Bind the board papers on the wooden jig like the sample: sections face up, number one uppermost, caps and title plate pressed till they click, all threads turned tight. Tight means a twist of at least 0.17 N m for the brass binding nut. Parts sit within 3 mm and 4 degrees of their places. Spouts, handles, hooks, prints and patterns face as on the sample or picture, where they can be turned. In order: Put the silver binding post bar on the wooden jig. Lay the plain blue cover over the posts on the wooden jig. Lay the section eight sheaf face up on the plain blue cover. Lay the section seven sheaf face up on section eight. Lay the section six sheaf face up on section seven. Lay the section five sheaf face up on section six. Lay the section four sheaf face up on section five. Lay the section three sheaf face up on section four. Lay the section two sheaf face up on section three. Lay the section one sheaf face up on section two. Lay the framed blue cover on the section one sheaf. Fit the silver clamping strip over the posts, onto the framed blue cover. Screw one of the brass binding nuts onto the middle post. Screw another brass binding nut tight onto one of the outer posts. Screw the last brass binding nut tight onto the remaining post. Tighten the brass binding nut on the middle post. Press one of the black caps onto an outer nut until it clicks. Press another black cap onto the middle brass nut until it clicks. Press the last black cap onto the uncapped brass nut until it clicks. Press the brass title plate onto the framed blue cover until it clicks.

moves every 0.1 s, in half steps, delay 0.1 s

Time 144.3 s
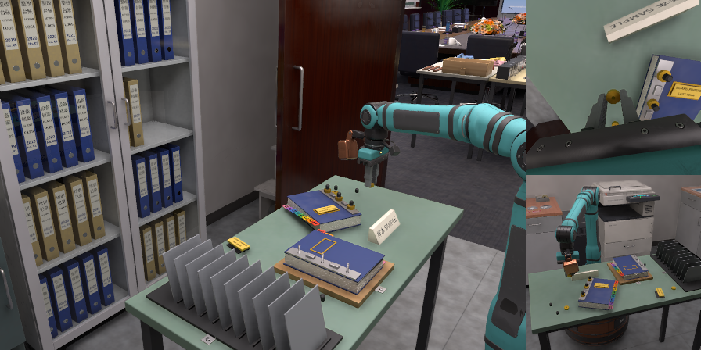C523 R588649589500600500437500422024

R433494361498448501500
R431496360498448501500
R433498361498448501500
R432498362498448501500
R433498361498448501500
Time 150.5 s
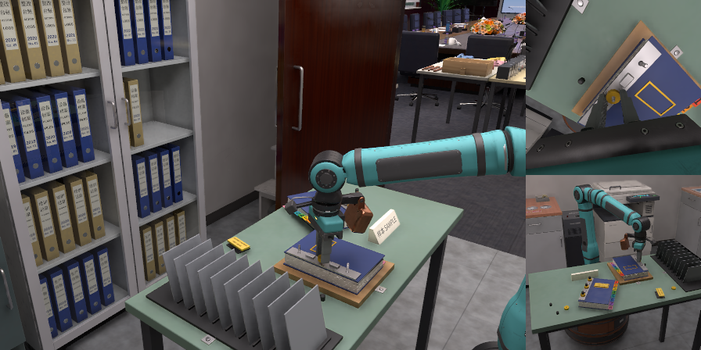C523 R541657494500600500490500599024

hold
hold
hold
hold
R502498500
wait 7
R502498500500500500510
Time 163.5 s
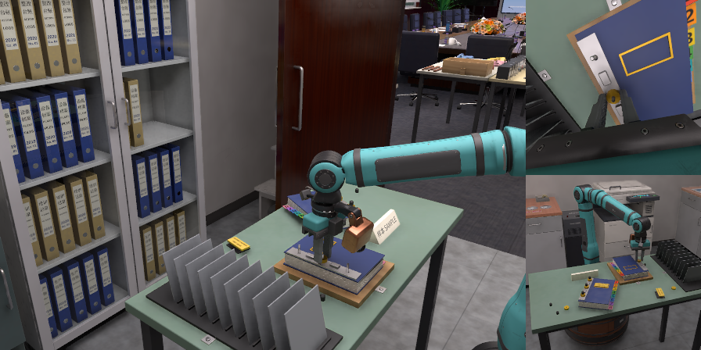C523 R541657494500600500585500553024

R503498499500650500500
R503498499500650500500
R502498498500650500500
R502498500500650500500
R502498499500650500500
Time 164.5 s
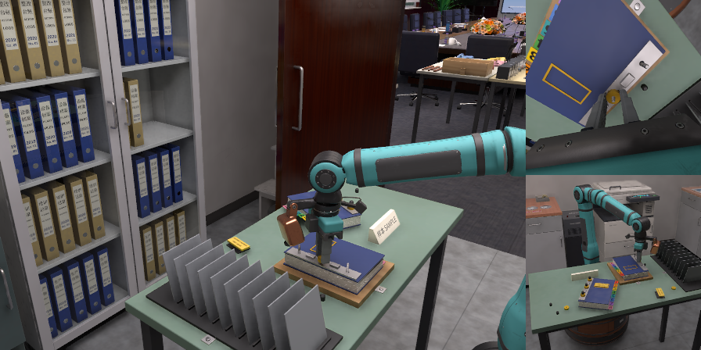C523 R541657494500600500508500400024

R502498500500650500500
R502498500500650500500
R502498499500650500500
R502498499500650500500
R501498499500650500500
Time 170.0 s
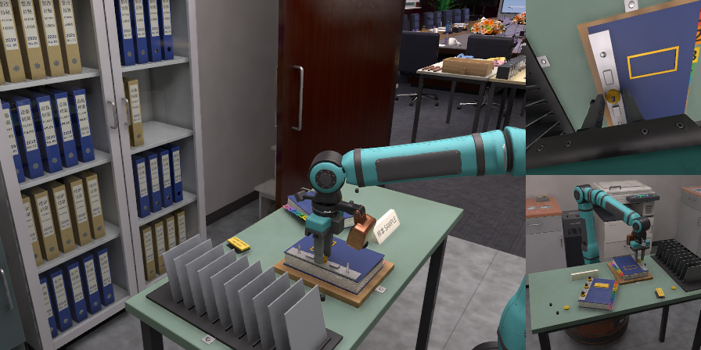C523 R541657494500600500552500585032

R502498499500496500468
hold
R502498499500500500500
hold
R502498499500510500500
R502498499500548500500
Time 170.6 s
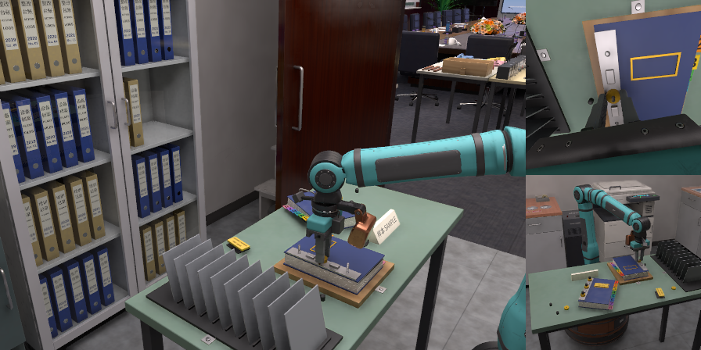C523 R541657494500600500550500586024

R502498499500592500500
R502498499500626500500
R502498499500642500500
R503498500499646502500
R503498499499646502500
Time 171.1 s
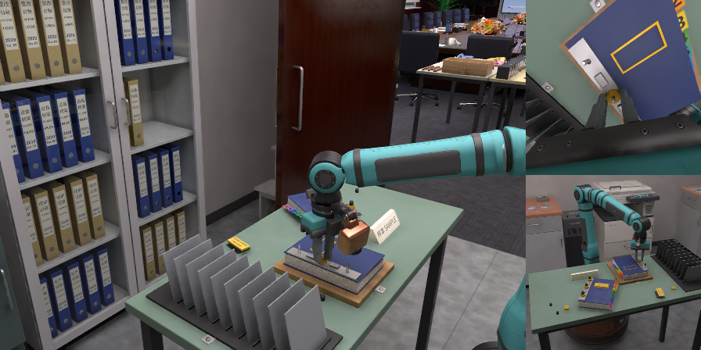C523 R541657494501600500593499536024

R502498501499646502500
R502498500500646500500
R502498500500646500500
R502498499500646500500
R502498499500648500500
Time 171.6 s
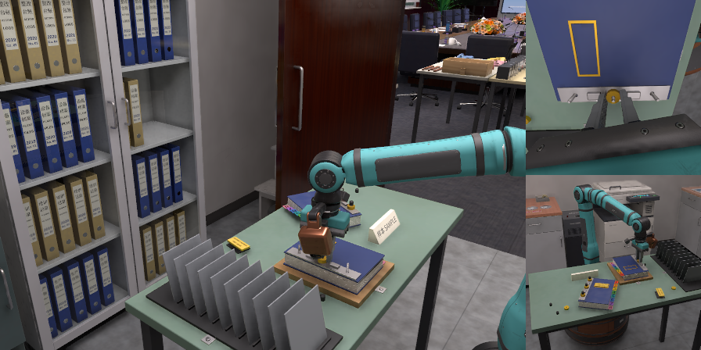C523 R541657494500600499581500441024

R501498499500648500500
R503498500500648500500
R503498499500646500500
R502498500500646500500
R502498500500646500500
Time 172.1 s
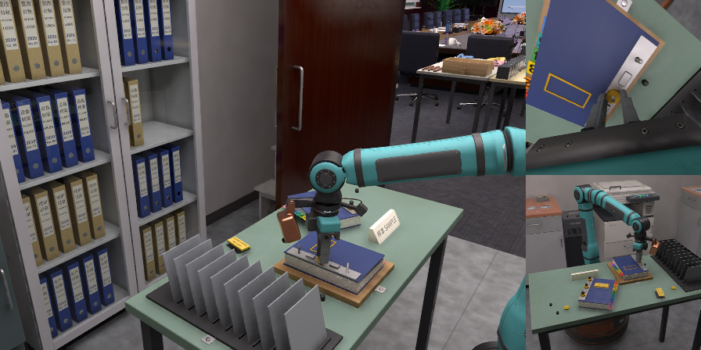C523 R541657494500600499493499400024

R502498500502646500500
R502498499502646499500
R502498499502646499500
R503498500500648500500
R503498499500648500500
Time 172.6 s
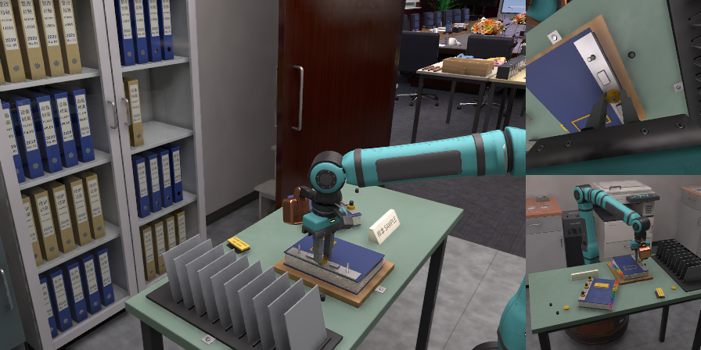C523 R541657494500600500412500452024

R503498499500648500500
R502498498500646498500
R502498500500646498500
R502498500500646500500
R502498499500648500500
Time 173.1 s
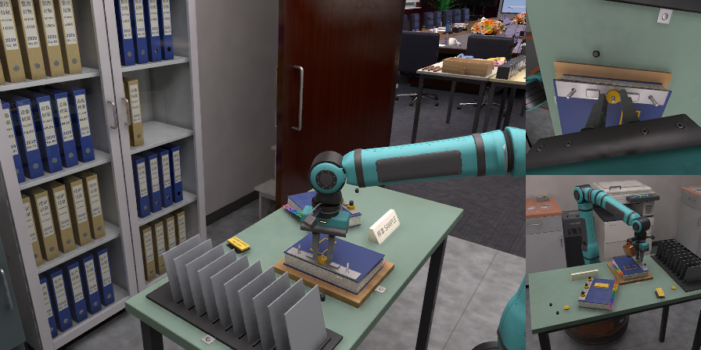C523 R541657494500600500413500549024

R502498499500648500500
R503498500500636500500
R503498499500598500500
hold
hold
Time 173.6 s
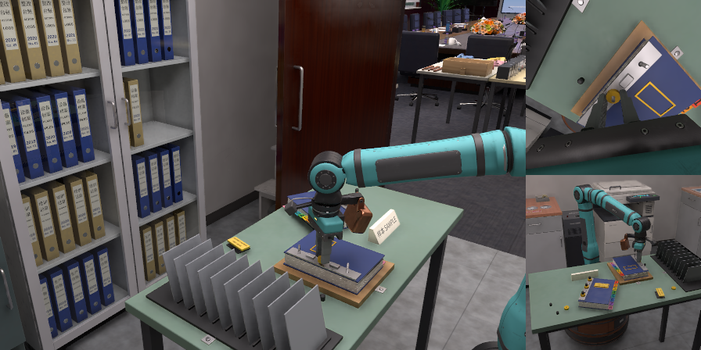C523 R541657494500600500483500598024

hold
hold
R502498498500502500510
R502498498500502500508
hold
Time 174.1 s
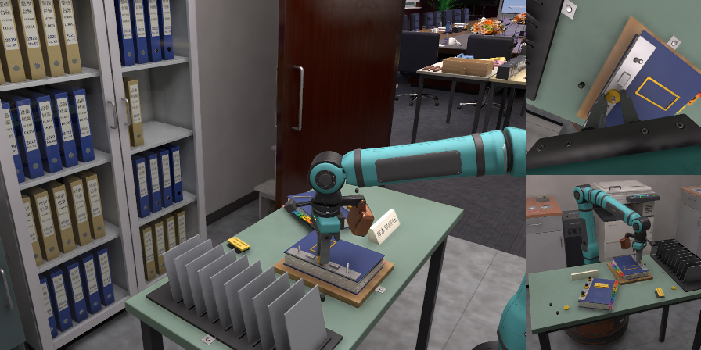C523 R541657494500600500487500599033

R502498500
hold
R502482502
R502458502500498500500
R507434525500490500500
R515424560500478500503
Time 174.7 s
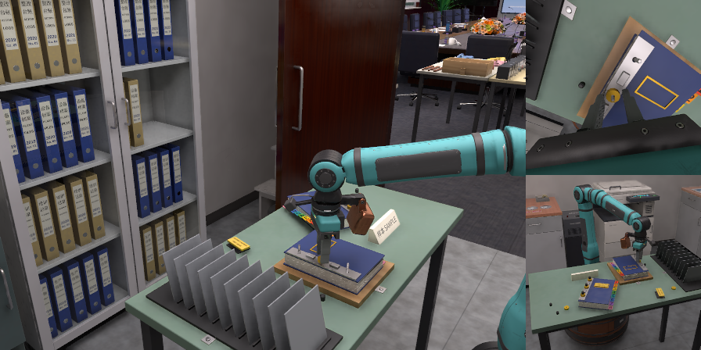C523 R541654495500600500488500599032

R521426598500466500500
R526434622500458500500
R528450635500454500500
R529466641500452500500
R530480644502452501500
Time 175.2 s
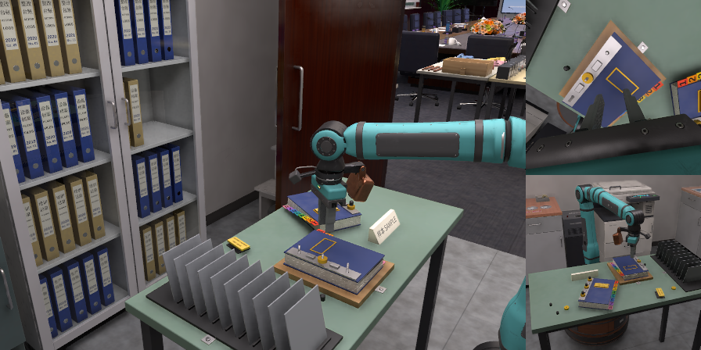C523 R545641514500600500464500593035

R530492645502454501500
R532498646502454501500
R532502647502454501500
R530502648503454499500
R531502647503454500500
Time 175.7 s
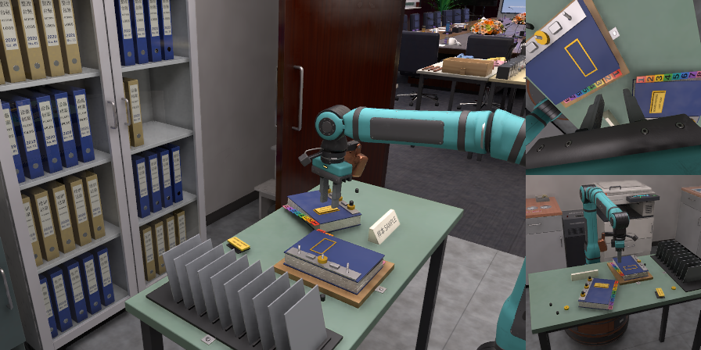C523 R550640543500600499436500577035

R530504648501454498500
R531504647501454499500
R531504649501454499500
R530502646503454500500
R530502647503454501500
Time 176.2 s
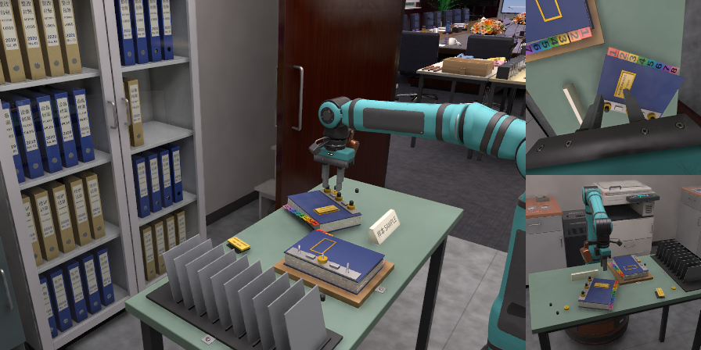C523 R556640572500600499416501554035

R529504648503454501500
R530510646502452499500
R530520644500452500500
R528536639500452500500
R527556632500452500500
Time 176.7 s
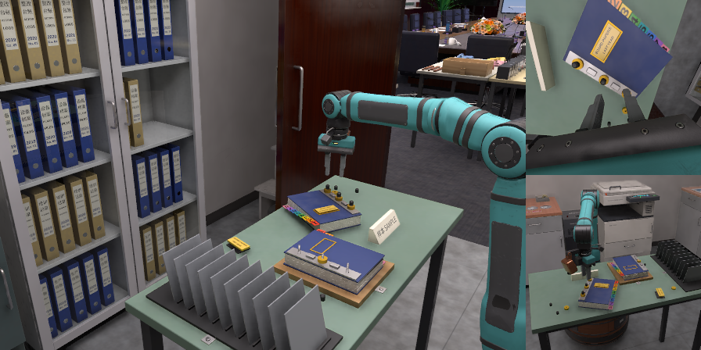C523 R562642601500600499403500524035

R526574621502452500500
R524586610502454500500
R519582593502460500500
R515568572502468500500
R510546546502478500500
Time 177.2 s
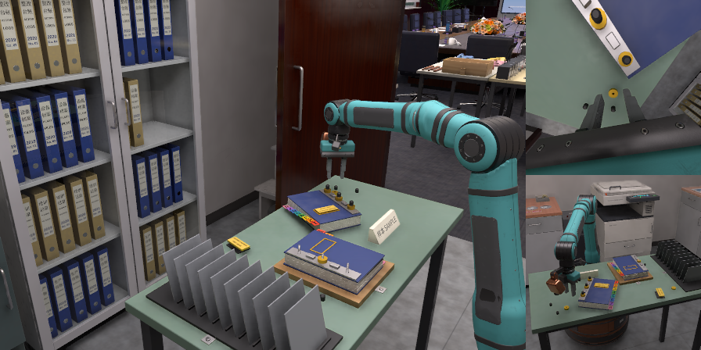C523 R566657624500600499400500493035

R506524523
R503508508
hold
hold
hold
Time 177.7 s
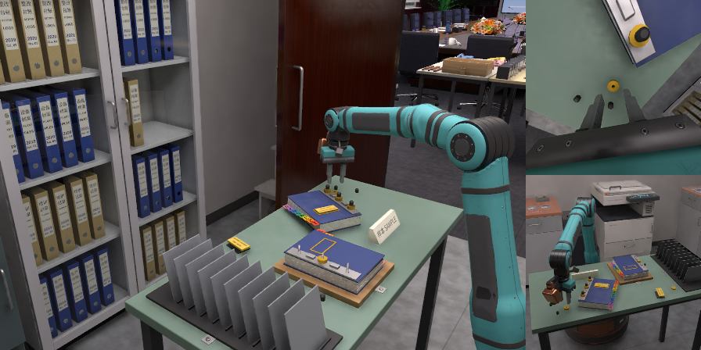C523 R567662628500600500401500486035

hold
hold
R501496496
R499496496
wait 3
R501502496
R501520494
R501540490
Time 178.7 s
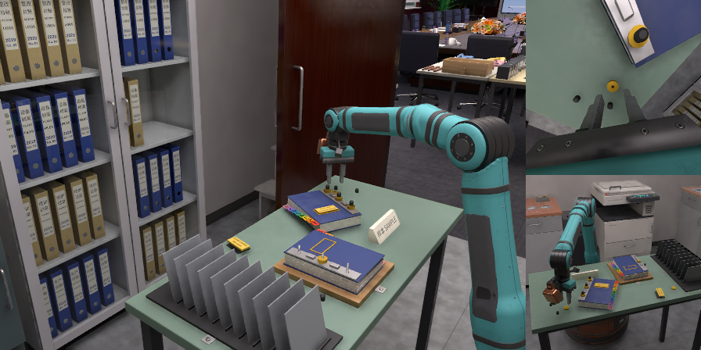C523 R567662628500600500401500486035

R501552492
R501552494
R501536496
hold
hold
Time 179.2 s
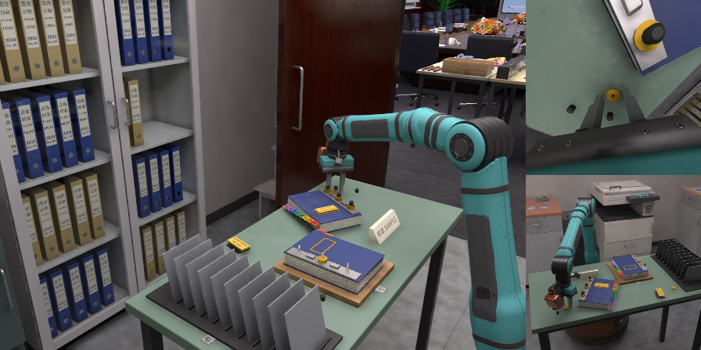C523 R567671627500600500401500486035

R502500498500500502465
R500498498
hold
R500498498
R500494498
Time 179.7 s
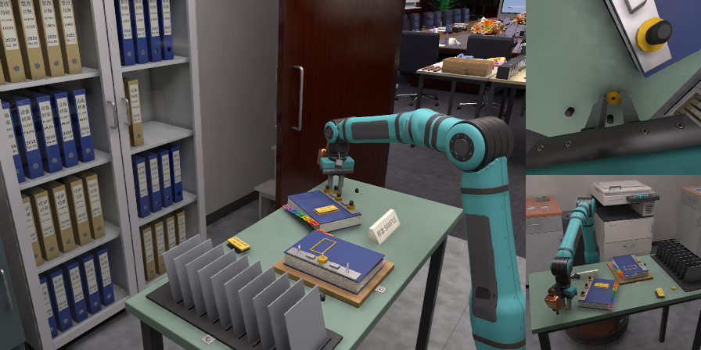C523 R567672627500600500401499486024

R501472496500498500500
R500444488500494500500
R497414463500482500500
R495398437502470500500
R493392412500458500500
R492396398500452500500
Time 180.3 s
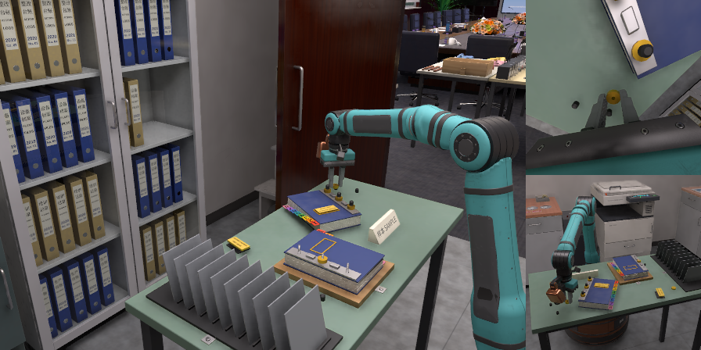C523 R566660621500600500403500476024

R490412389500448500500
R491430382500448500500
R491452373500448500500
R490470366500448500500
R489486360500448500500
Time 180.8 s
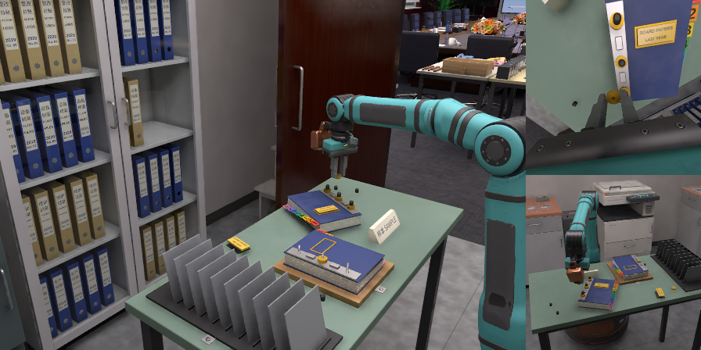C523 R565645599500600500417500444024

R490496356498448499500
R489502353497448500500
R489504352497448500500
R488506353498448501500
R489506353498448501500
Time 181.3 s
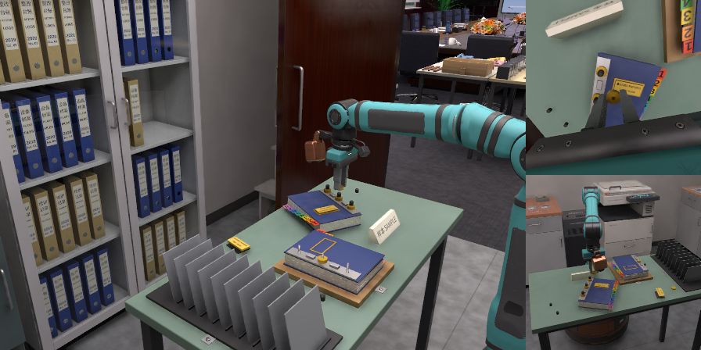C523 R562644571500600500443500418024

R489506355498448501500
R490506353498448501500
R490504353498448501500
R490504352498446501500
R488506353498446501500
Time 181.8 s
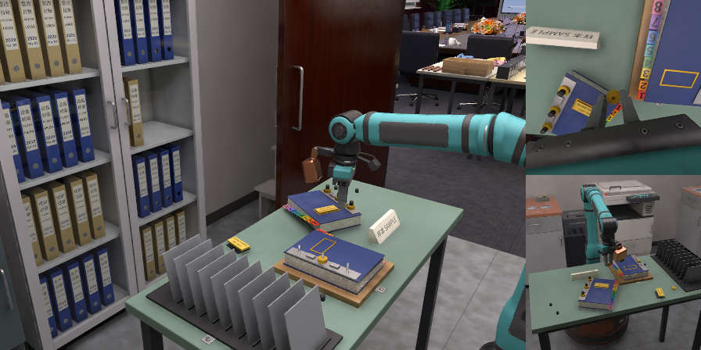C523 R560646542500600500475500403024

R489506353498448500500
R488504352498448502500
R489504352498448502500
R489498352498448502500
R488494353498448500500
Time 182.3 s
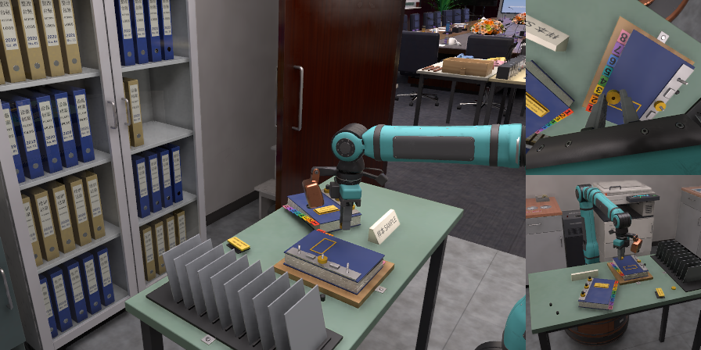C523 R557647513500600500512500401024

R488488354498448500500
R489488362498450500500
R492500389498460499500
R496514421497472501500
R498518457
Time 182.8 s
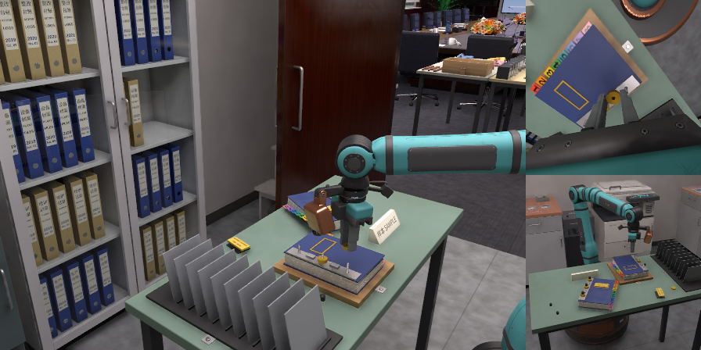C523 R555646487500600501544500410024

hold
R499504493
hold
hold
hold
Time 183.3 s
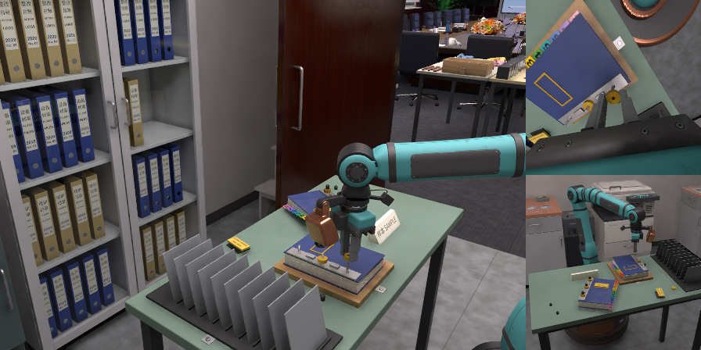C523 R555649484500600499547499412024

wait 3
R503498499
hold
hold
R502506501
R502514501
R503520499
R503520499
R503514499502500501500
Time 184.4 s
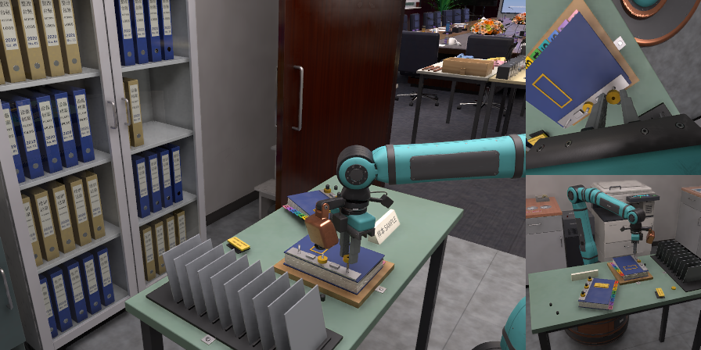C523 R555651484500600499547499412024

hold
hold
hold
R501508498
R501516498
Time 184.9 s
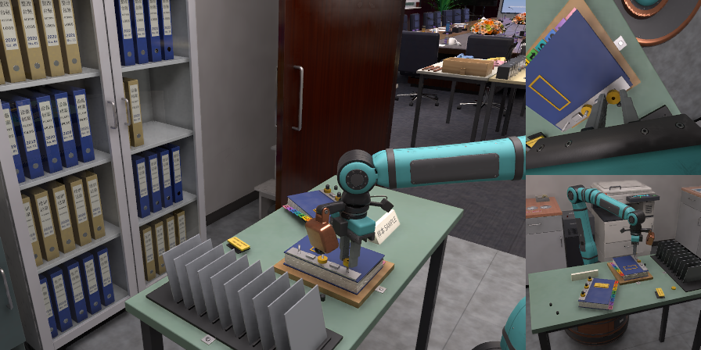C523 R555653484500600500547500412024

R501524498
R501522498500508500500
R503516499500544500500
R503506499500586500500
R503502499500622500500
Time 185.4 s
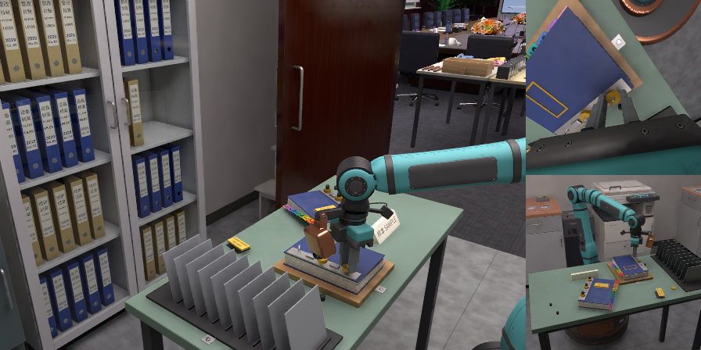C523 R555657484500600500531500405024

R503500499500638500500
R502500498500642500500
R502500500500644500500
R502500500500644500500
R502500499500646500500
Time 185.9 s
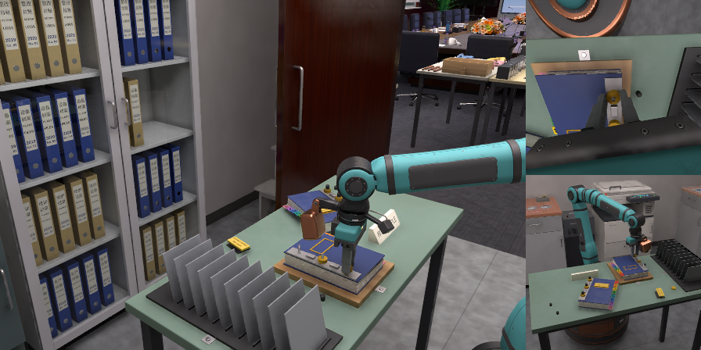C523 R555657484500600500440500420024

R502500499500644500500
R503500500500644500500
R503500499500644500500
R502500501500646500500
R502500500500646500500
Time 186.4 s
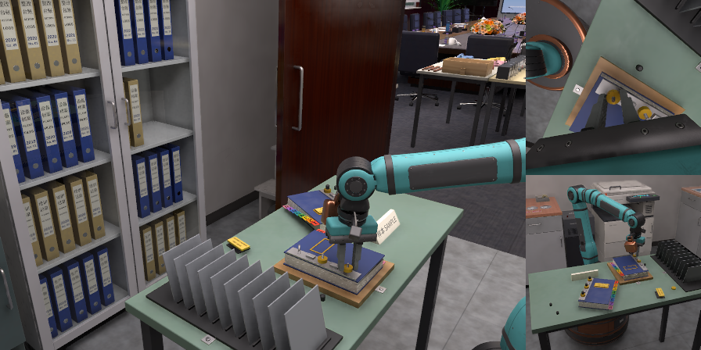C523 R555657484500600500400500506024

R502500500500646500500
R502500501500644500500
R503500501500644500500
R503500500500644500500
R503500500501638498500
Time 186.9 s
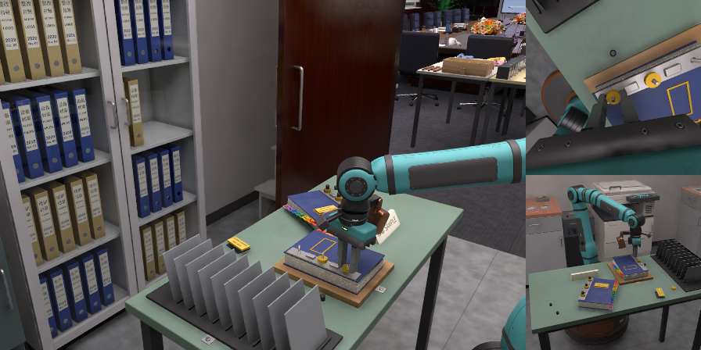C523 R555657484499600500451500587024

R504500500501602498500
hold
hold
hold
hold
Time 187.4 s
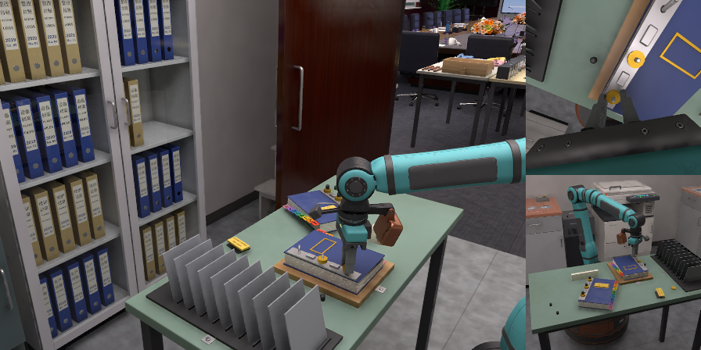C523 R555657484500600500493500600024

hold
R502498500500500500500
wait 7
R502498500500500500510
R502498500500500500508
hold
R502498498
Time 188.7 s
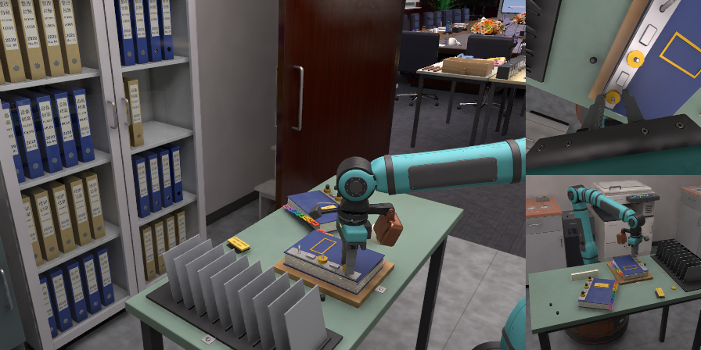C523 R555657484500600500493500600032

R502498498500490500500
R502500498500452500500
R502500498500410500500
R502500498500374500500
R502498499500358500500
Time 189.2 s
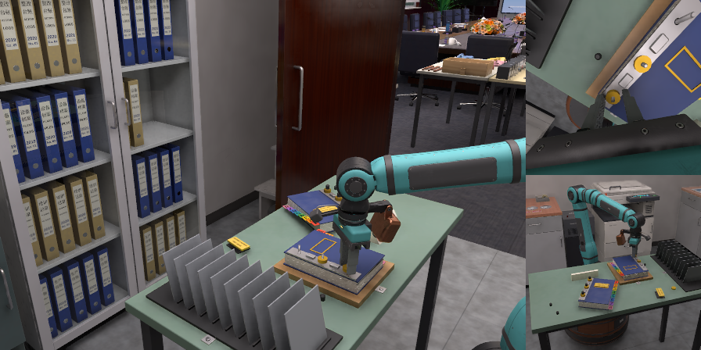C523 R555657484500600500458500591032

R503498499500352500500
R503498500500350500500
R501498499501350501500
R502498499501350502500
R501498497501350502500
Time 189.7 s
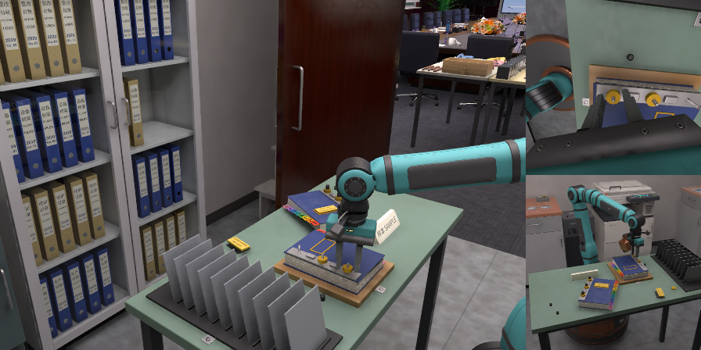C523 R555657484500600500401500511032

R502498498500350500500
R502498498500350500500
R503498499500350500500
R503498499500350500500
R503498500500350500500
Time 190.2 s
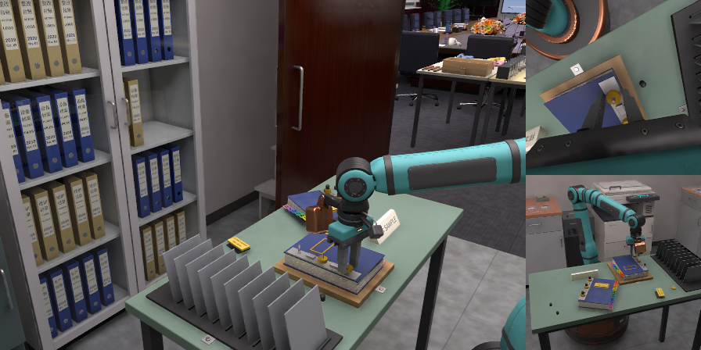C523 R555657484500600500439500421032

R502498499500350500500
R502498499498350501500
R502498500498350500500
R502498500498350500500
R502498500500350500500
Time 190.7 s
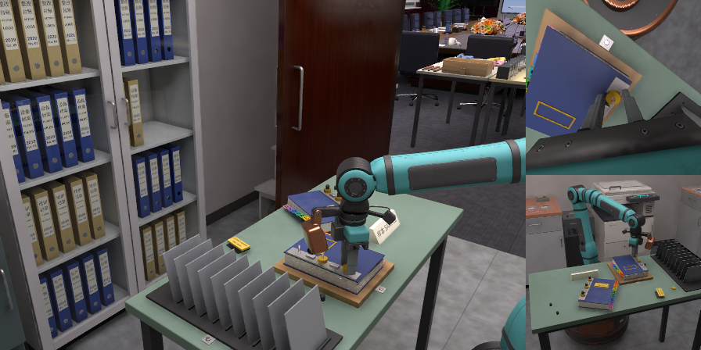C523 R555657484500600500537500407032

R501498498500350500500
R501498498500350500500
R501498499500350500500
R502498499500350500500
R502498499500350500500
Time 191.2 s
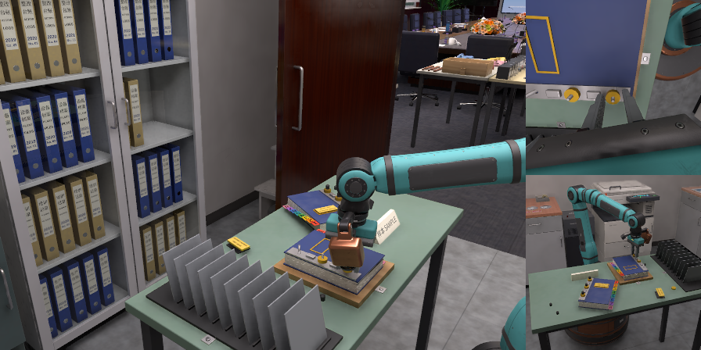C523 R555657484500600500599500483032

R502498500500350500500
R500498500500350500500
R500498500500350500500
R501498498500358500500
R501498498500396500500
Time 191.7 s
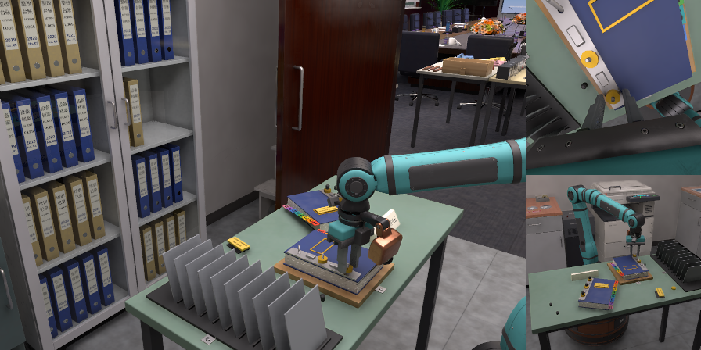C523 R555657484500600500565500576032

hold
hold
R502498499500494500468
hold
hold
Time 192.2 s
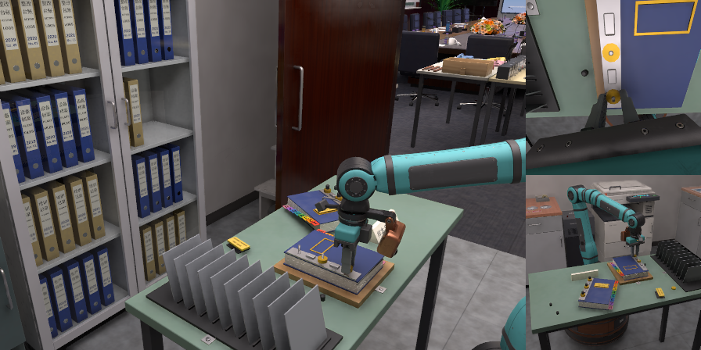C523 R555657484500600500544500590024

hold
R502498499500508500500
R502498499500546500500
R502498499500590500500
R502498499500628500500
R502498499500644500500
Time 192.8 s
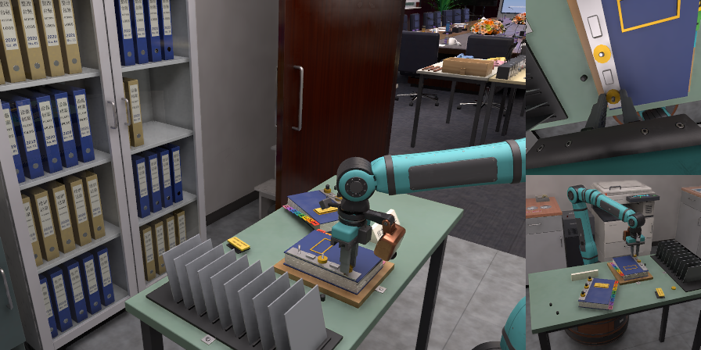C523 R555657484500600500573500568024

R503498500500648500500
R503498499500650500500
R503498499500650500500
R502498500500650500500
R502498500500650500500
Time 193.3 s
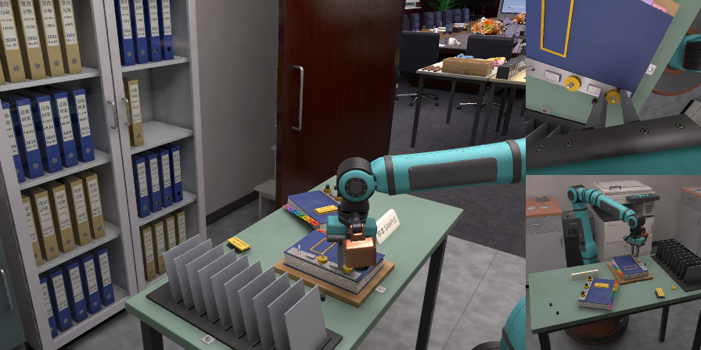C523 R555657484500600500596500473024

R502498499500650500500
R502498499500650500500
R503498500500650500500
R503498500500650500500
R503498499500650500500
